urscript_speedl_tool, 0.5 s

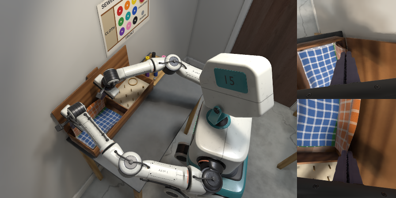R -251 969 704, -35 91 23, -76 -42 50, 2. L -372 970 522, -35 91 24, -75 -43 50, 2. Base. Camera 1107, 1 81 58, 100 -1 0

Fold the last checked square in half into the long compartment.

speedl(in_tool([0.001, -0.001, 0.000, 0.00, 0.00, 0.00]), a=5) # right
rq_move(245) # right
speedl(in_tool([0.000, 0.000, 0.000, 0.00, 0.00, 0.00]), a=5) # left
rq_move(245) # left
set_base([0.000, 0.000, 0.000])
